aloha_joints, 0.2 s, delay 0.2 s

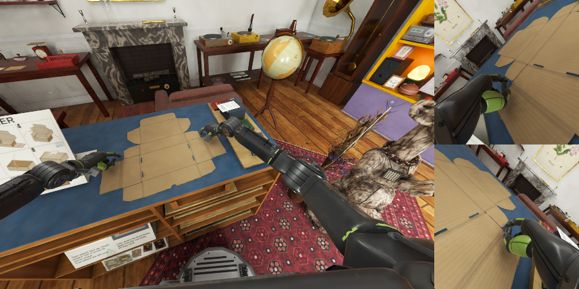R joints 55 13 -57 66 43 -48 11, 640 -1 849, 14 11 -98, 83 54 17, 0, tips 32 78 94, 28 110 121, 5 40 64, -10 38 59, -22 37 55. L joints 21 78 -40 99 53 -30 30, 492 441 850, 17 -1 -99, -98 5 -17, 0, tips 32 -78 94, 29 -110 122, 6 -41 64, -10 -38 59, -22 -37 55. Torso joints 419. Base. Head -4 47. Camera 103 -3 1393, 68 -5 -73, -7 -100 0
[0.369, 1.361, -0.707, 1.734, 0.919, -0.517, 0.523, 0.00, 0.032, -0.078, 0.094, 0.029, -0.110, 0.122, 0.006, -0.041, 0.064, -0.010, -0.038, 0.059, -0.022, -0.037, 0.055, 0.965, 0.229, -1.002, 1.154, 0.748, -0.835, 0.192, 0.00, 0.032, 0.078, 0.094, 0.028, 0.110, 0.121, 0.005, 0.040, 0.064, -0.010, 0.038, 0.059, -0.022, 0.037, 0.055, 0.419, 0.000, 0.000, 0.000, -0.069, 0.819]

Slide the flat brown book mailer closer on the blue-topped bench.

[0.357, 1.342, -0.710, 1.718, 0.896, -0.504, 0.530, 0.00, 0.032, -0.078, 0.094, 0.029, -0.110, 0.122, 0.006, -0.041, 0.064, -0.010, -0.038, 0.059, -0.022, -0.037, 0.055, 0.951, 0.228, -1.004, 1.137, 0.747, -0.812, 0.180, 0.00, 0.032, 0.078, 0.094, 0.028, 0.110, 0.121, 0.005, 0.040, 0.064, -0.010, 0.038, 0.059, -0.022, 0.037, 0.055, 0.419, 0.000, 0.000, 0.000, -0.068, 0.819]
